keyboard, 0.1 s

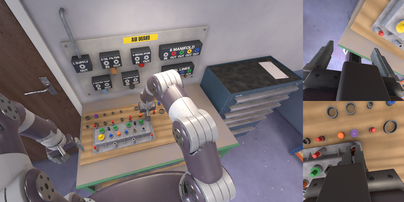R -32 752 543, -7 96 26, 96 0 26, 10. L -381 683 249, 0 100 0, 83 0 56, 94. Base. Camera 850, 0 76 65, 100 0 0

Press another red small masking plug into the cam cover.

R> f3 s1 x10
